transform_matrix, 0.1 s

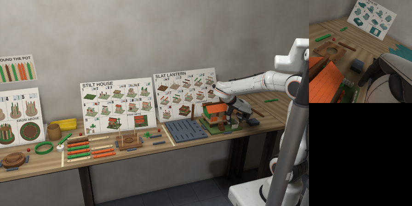R 514 -35 66, 17 -5 -98, -1 -100 5, 28, tips 22 32 177, 22 101 178, 9 61 105, -14 58 94, -30 56 85. Base. Camera -609 780 871, 85 -25 -46, -28 -96 -1
matrix: 0.986 -0.011 0.166 0.514 -0.003 -0.999 -0.048 -0.035 0.166 0.047 -0.985 0.066; gripper: 0.028; thumb: 0.022 0.032 0.177; index: 0.022 0.101 0.178; middle: 0.009 0.061 0.105; ring: -0.014 0.058 0.094; little: -0.030 0.056 0.085
base: 0.000 0.000 0.000

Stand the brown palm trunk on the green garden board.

matrix: 0.986 0.024 0.167 0.518 0.031 -0.999 -0.043 -0.032 0.166 0.047 -0.985 0.078; gripper: 0.025; thumb: 0.022 0.035 0.177; index: 0.022 0.098 0.178
